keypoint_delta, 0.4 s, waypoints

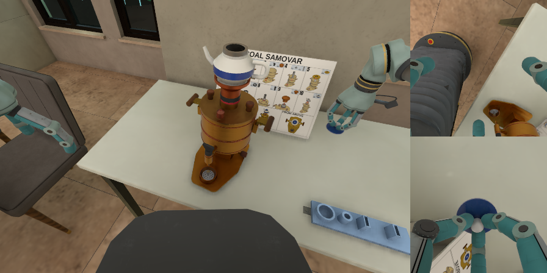R 473 453 474, 0 100 0, -80 0 -59, 10, tips 0 -15 146, 11 6 146, -10 6 146. L -317 261 204, 0 100 0, -60 0 80, 118, tips 0 67 147, 58 -34 147, -58 -33 147. Base. Camera 570, 0 74 67, 100 0 0

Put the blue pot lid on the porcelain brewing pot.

R376375488493499495509499508t500511495i487492491m513491492 L500500500497500504502500497t500501500i499500500m500500500 B500500500
